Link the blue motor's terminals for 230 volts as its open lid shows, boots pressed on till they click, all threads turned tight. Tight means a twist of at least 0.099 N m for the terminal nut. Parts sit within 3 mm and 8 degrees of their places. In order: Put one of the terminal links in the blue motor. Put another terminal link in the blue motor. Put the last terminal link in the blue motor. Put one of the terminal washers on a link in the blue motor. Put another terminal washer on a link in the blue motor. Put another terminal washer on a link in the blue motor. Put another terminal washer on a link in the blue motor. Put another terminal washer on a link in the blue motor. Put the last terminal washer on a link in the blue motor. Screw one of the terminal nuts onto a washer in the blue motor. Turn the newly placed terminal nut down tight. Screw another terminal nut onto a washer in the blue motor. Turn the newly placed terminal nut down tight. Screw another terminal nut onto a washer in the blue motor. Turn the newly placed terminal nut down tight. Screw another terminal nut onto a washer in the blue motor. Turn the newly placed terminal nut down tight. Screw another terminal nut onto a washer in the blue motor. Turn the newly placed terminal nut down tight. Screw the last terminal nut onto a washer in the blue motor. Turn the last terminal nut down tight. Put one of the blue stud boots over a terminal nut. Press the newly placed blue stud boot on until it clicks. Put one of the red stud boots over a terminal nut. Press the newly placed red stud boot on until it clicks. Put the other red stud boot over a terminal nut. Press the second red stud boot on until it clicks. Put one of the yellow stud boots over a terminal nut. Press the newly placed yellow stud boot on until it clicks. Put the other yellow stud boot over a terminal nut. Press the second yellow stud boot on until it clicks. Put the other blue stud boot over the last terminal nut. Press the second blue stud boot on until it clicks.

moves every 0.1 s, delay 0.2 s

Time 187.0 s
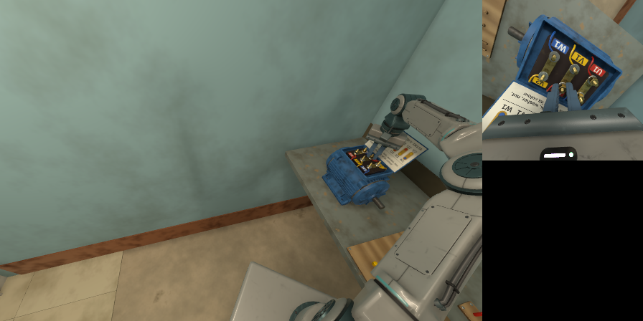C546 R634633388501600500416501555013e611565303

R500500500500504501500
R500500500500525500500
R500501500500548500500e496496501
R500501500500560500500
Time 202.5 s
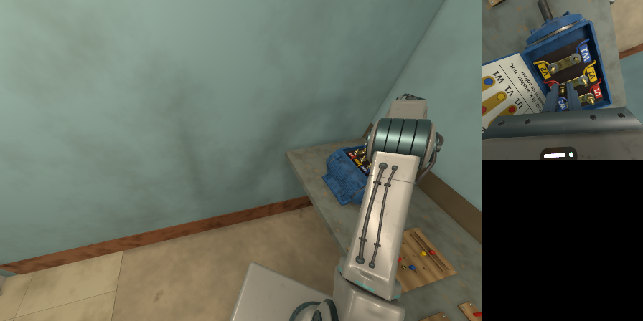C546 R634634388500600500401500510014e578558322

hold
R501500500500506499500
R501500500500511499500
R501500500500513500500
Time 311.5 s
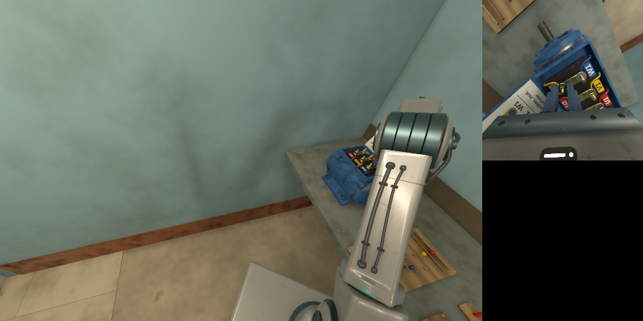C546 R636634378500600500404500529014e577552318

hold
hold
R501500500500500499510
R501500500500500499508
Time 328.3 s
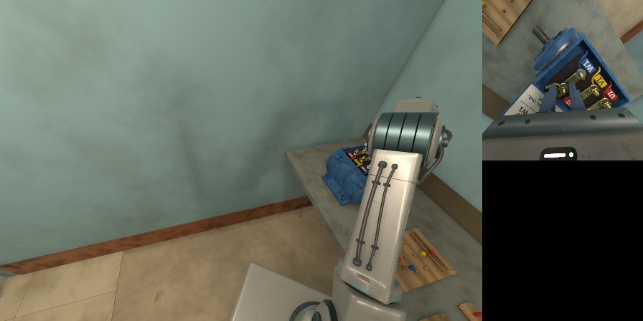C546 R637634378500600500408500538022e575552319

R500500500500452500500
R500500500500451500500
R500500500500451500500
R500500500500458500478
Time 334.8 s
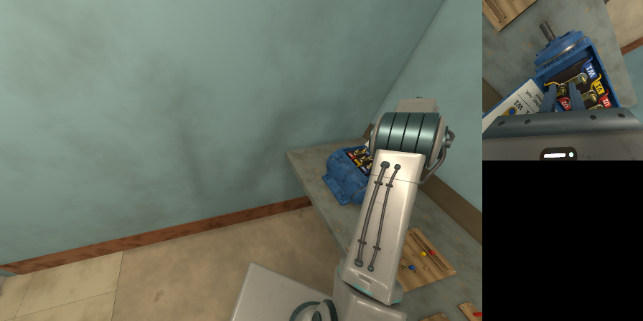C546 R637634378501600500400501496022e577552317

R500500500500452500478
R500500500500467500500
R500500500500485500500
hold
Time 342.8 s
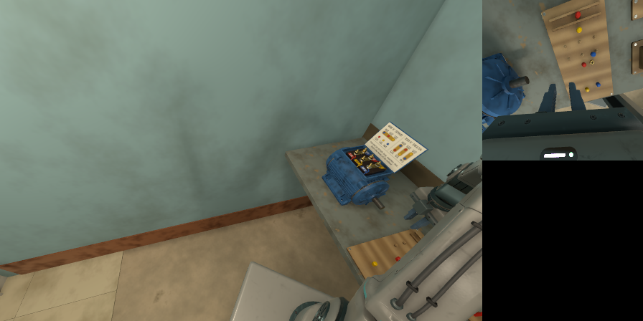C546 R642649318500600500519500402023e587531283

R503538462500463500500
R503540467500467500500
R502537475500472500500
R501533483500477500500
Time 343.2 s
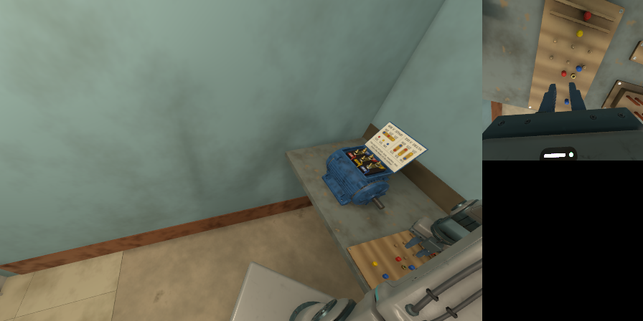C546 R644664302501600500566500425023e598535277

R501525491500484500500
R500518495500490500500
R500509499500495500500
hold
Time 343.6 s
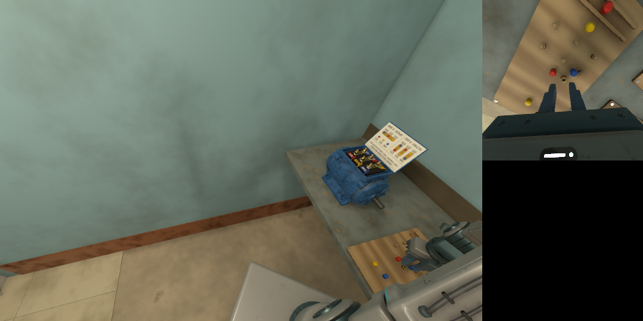C546 R644676297500600500583500444023e606541276

hold
hold
R500504499
R501509499
R501512499500499500500
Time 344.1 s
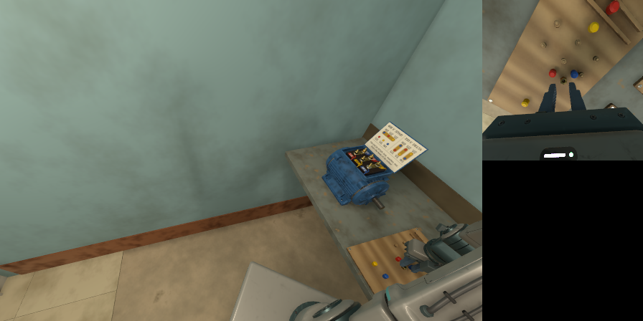C546 R644677297500600500584500445023e607541276

R501511500
R500509500
R501506500
hold
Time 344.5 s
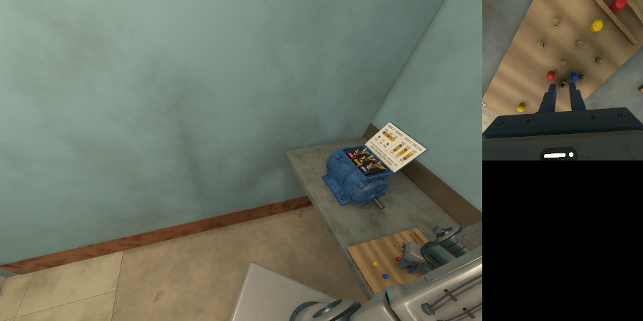C546 R644681297500600500584500446023e610544277

R500501500
R499500500500500500477
hold
R500500500
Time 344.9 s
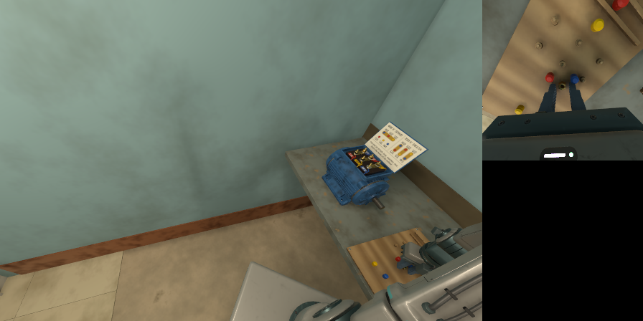C546 R644682297500600500584500446012e611545277

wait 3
R500492501
R499483503
R498471509
R497463516500497500500
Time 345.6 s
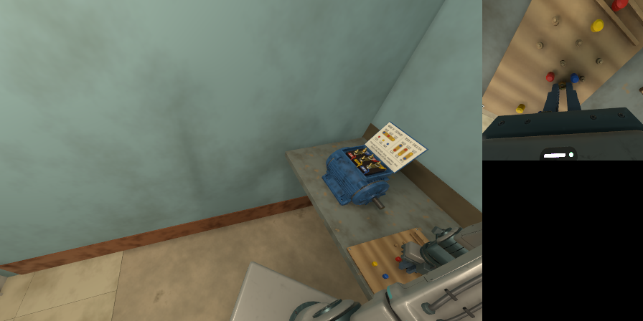C546 R644679297500600500584500446012e608543277

R496456524500485500500
R494455530500471500500
R492456536500460500500
R492458539500454500500
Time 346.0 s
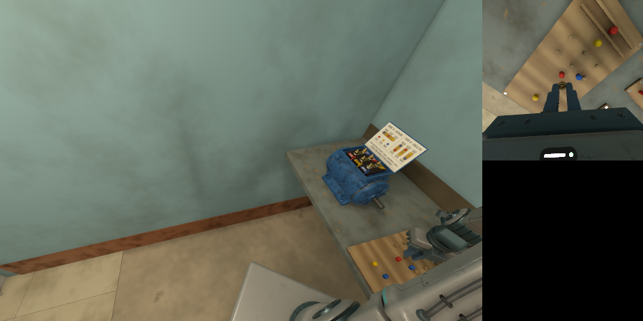C546 R643662306501600500593500464012e599534275

R491460541500450500500
R491462543500447500500
R491465545500444500500
R491466546500441500500
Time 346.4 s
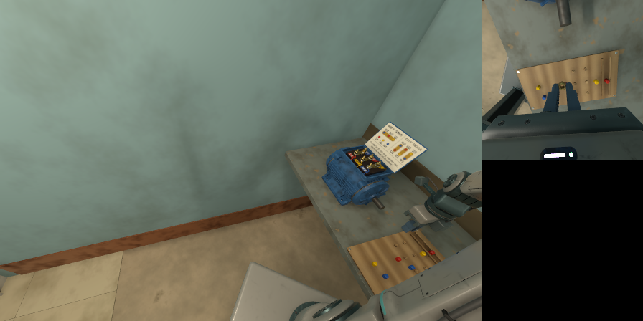C546 R639645323501600500594499533012e594531273

R491468547500440500500
R490470548500440500500
R490473550500440500500
R490476552500440500500
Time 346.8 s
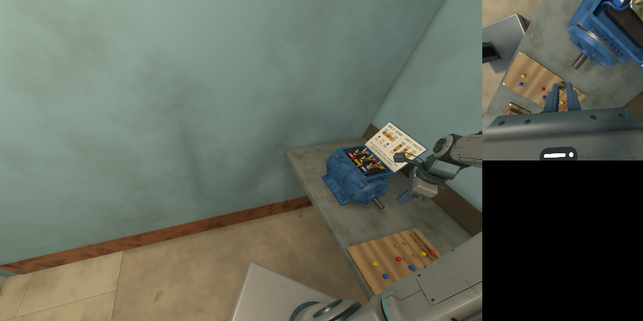C546 R635632342501600500538500593012e595533275

R489481553501442500500
R489486553501444500500
R490495547500448500500
R492503540500451500500
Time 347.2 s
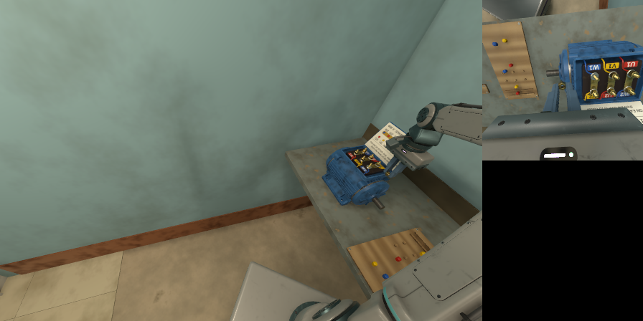C546 R630623364501600500457500590012e602540284

R494509528500456500500
R497509516501463500500e512517509
R499506507501477500500e509510503
R500502502e504504500
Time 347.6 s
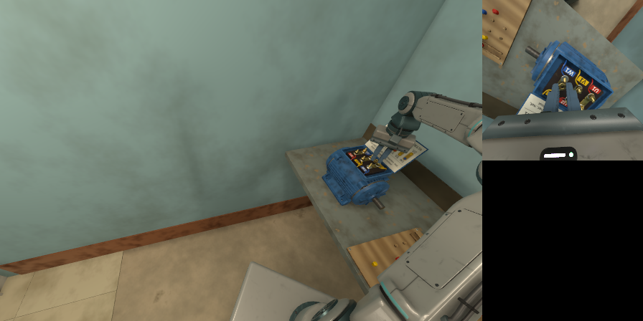C546 R627626377501600500410500544012e607550292

hold
hold
R500500499
R500503500
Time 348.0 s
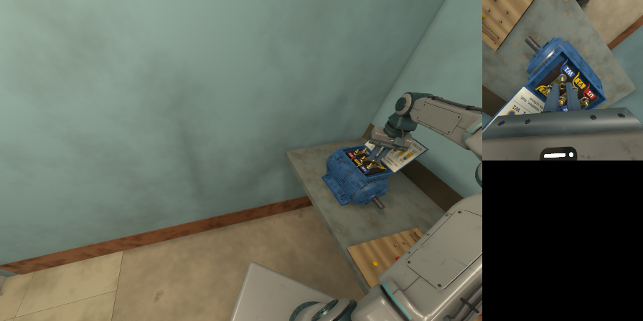C546 R627626377501600501409500541012e608551292

R500505500
R500506500
R500505500
R499505500
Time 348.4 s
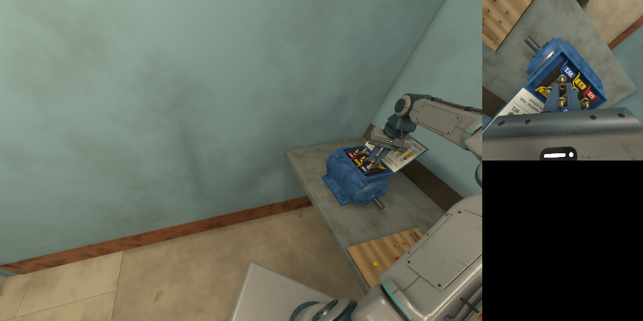C546 R627628377501600500409500541012e608551292

R499505500
R500505500
R500505500
R500506500
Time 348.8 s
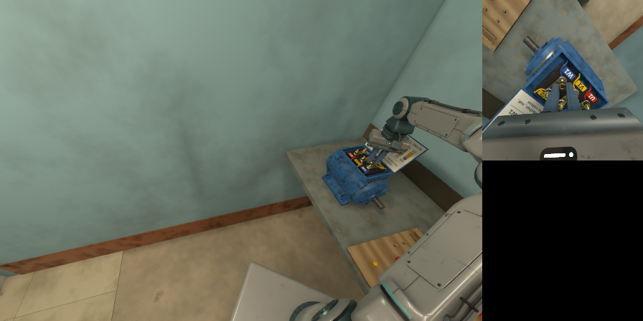C546 R627630377501600501409500541012e609552293

R500505500
R500505500
R500505500
R500504500
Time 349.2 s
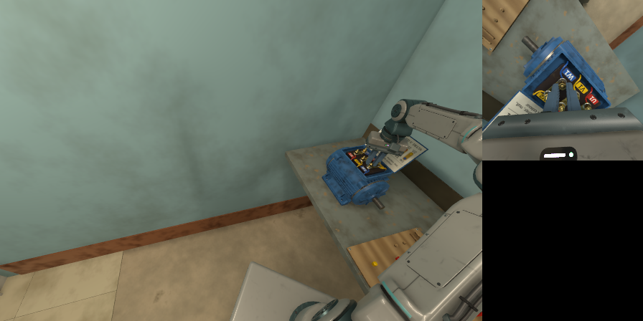C546 R627632377501600501409500541012e609552293

hold
hold
R500501499499500500510
hold
hold
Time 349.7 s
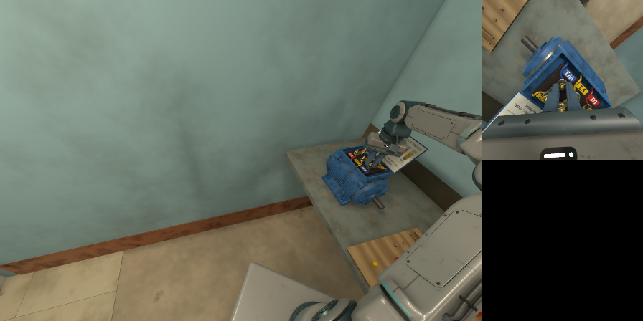C546 R627633377501600500409501541014e609553293

R500500500
hold
R499499499
R499498497
R499498496
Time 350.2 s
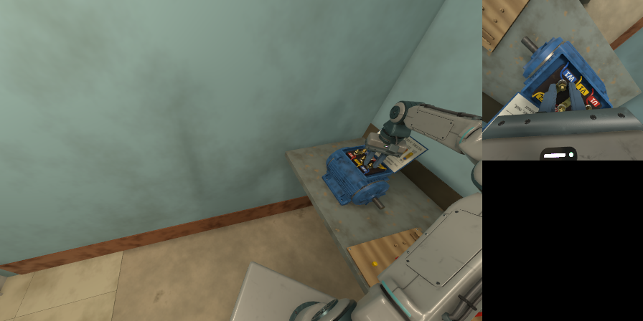C546 R627633377501600500409501541022e609553293

R499499497
hold
hold
R500500500500500500478
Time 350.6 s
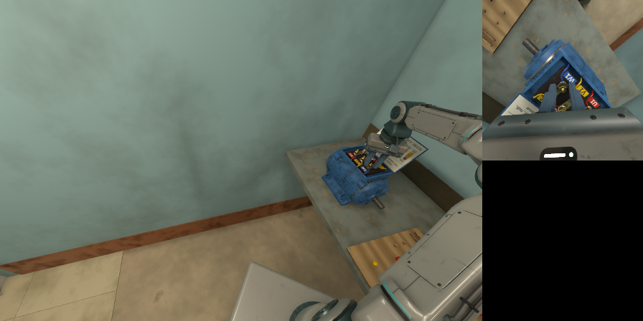C546 R627633376501600500409501541022e609552292

hold
hold
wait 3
R500500500500524500500
R500500500501548500500
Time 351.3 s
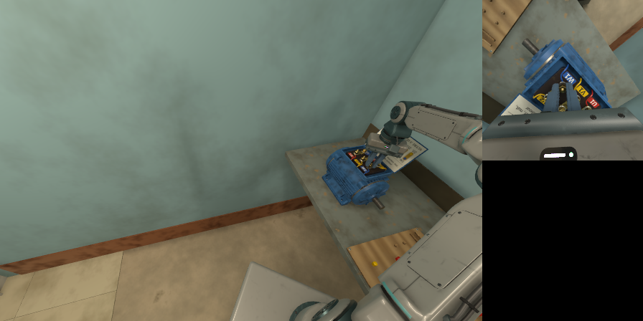C546 R627633376501600500409501541012e609552292

R500500500500559499500
R500501500500560499500
R500501499500560500500
R500501499500560500500
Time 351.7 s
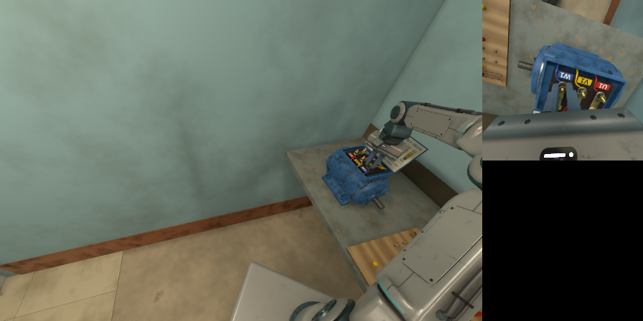C546 R627633376501600500461500592012e603548295

R500501499500560500500
R500501499500560500500
R500501499500560500500
R500501499499560500500e489497507
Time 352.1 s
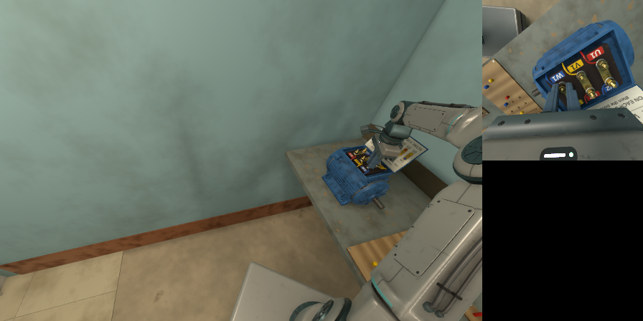C546 R627633376501600501543499590012e597545297

R500501499499561500500
R500501499500561500500
R500501499500560500500
R500501499500560500500
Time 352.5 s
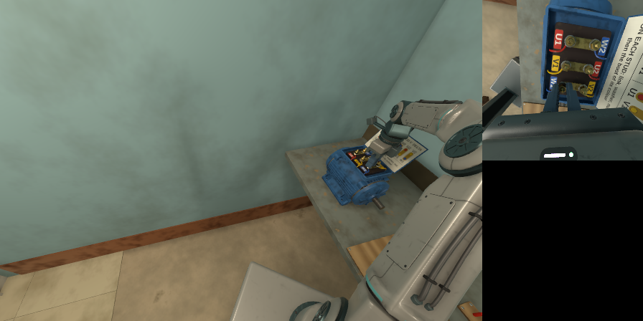C546 R627633376501600501599499515012e592544300

R500501499500560500500
R500501499500560500500
R500501499500560500500
R500501499500560500500
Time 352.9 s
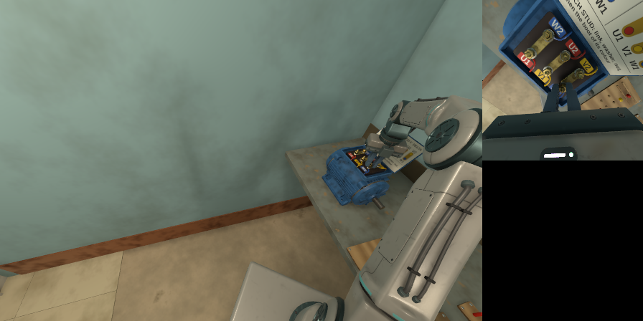C546 R627633376501600500583499444012e587543304

R500501499500561500500
R500501499500561500500
R500501499500560500500
R500501499500560500500
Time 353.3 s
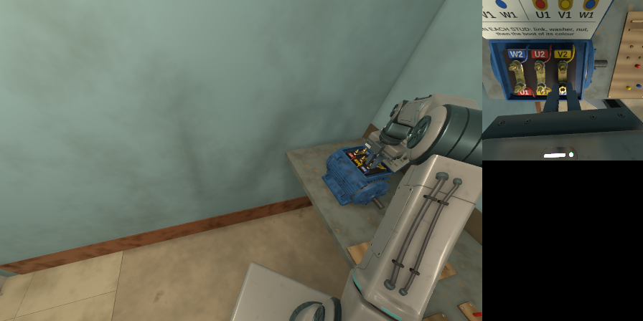C546 R627633376501600500512500401012e581543307

R500501499500560500500
R500501499500560499500
R500501499500560499500e489502507
R500501499500560500500
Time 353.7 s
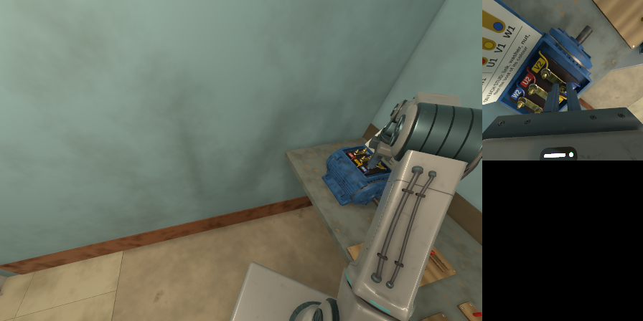C546 R627633376501600500426501433012e576544311

R500501499501560500500
R500501499500560499500
R501501499500561499500
R501501499500557500500
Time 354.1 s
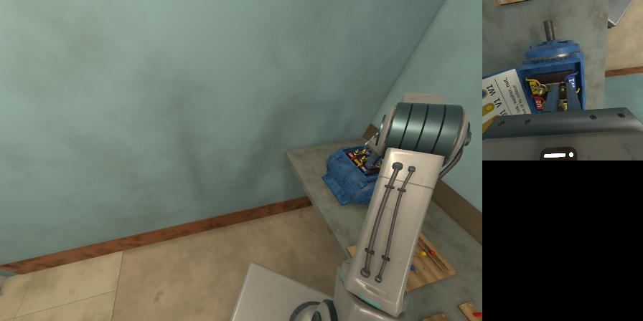C546 R627633376501600500401501512012e571545314

R501501499500537500500
hold
hold
hold
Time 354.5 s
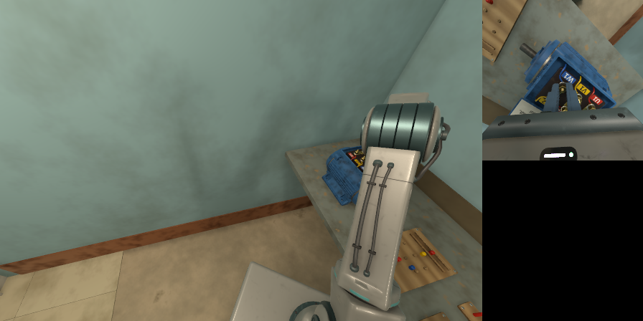C546 R627633376501600500415500553012e568547316

R501501499500500499510
hold
hold
hold
R499500500499486500500
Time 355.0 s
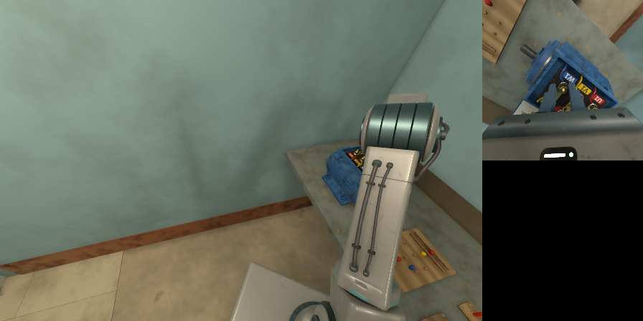C546 R627633375501600501416501554022e567547316

R499500500499462501500
R500500500499444501500
R501500500500438500500
R500500500500437500500
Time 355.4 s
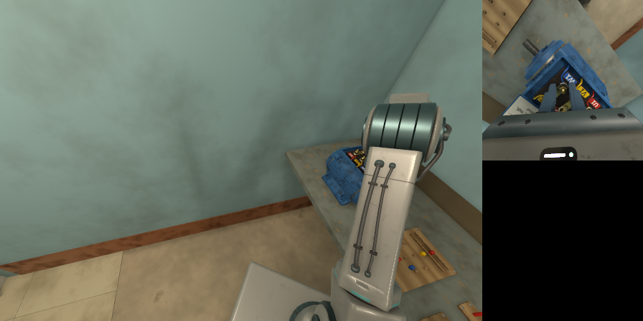C546 R627633375501600500403501522022e570546315

R500499500500437500500
R500500500499437501500
R500500500499437501500
R500500500500436501500
